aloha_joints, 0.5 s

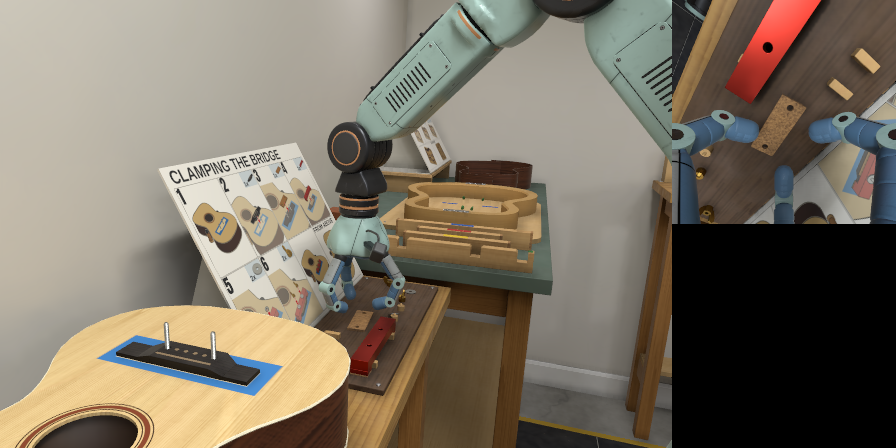R joints 14 21 101 3 47 -22, 458 -117 27, -1 0 -100, 99 10 -1, 48, tips 0 -32 133, 28 16 133, -28 16 133. Torso joints 154. Base. Camera 225 628 354, 33 -91 -24, -94 -35 2
[0.242, 0.371, 1.757, 0.059, 0.829, -0.381, 0.34, 0.000, -0.032, 0.133, 0.028, 0.016, 0.133, -0.028, 0.016, 0.133, 0.154, 0.000, 0.000, 0.000]

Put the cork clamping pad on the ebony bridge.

[0.247, 0.422, 1.763, 0.064, 0.772, -0.392, 0.34, 0.000, -0.032, 0.133, 0.028, 0.016, 0.133, -0.028, 0.016, 0.133, 0.154, 0.000, 0.000, 0.000]
